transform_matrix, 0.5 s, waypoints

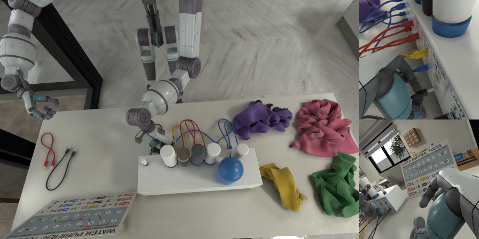R 473 -487 183, 9 90 -43, 98 -2 17, 11, tips 24 36 133, 26 81 135, 9 54 93. L 682 8 33, 36 -21 -91, 2 -97 23, 0, tips 23 -43 134, 27 -70 138, 9 -56 79. Base. Camera 952 131 970, -43 -2 -90, 6 100 -5
right matrix: -0.145 0.985 0.094 0.473 0.441 -0.021 0.897 -0.487 0.886 0.171 -0.432 0.183; gripper: 0.011; thumb: 0.024 0.036 0.133; index: 0.026 0.081 0.135; middle: 0.009 0.054 0.093
left matrix: 0.933 0.021 0.359 0.682 0.102 -0.973 -0.208 0.008 0.345 0.231 -0.910 0.033; gripper: 0.000; thumb: 0.023 -0.043 0.134; index: 0.027 -0.070 0.138; middle: 0.009 -0.056 0.079
base: 0.000 0.000 0.000

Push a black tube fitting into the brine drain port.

right matrix: -0.144 0.985 0.094 0.473 0.441 -0.021 0.897 -0.487 0.886 0.171 -0.432 0.182; index: 0.026 0.081 0.136; middle: 0.009 0.055 0.093
left matrix: 0.943 0.034 0.330 0.690 0.106 -0.973 -0.203 0.008 0.315 0.226 -0.922 0.037; thumb: 0.027 -0.068 0.120; index: 0.032 -0.045 0.121
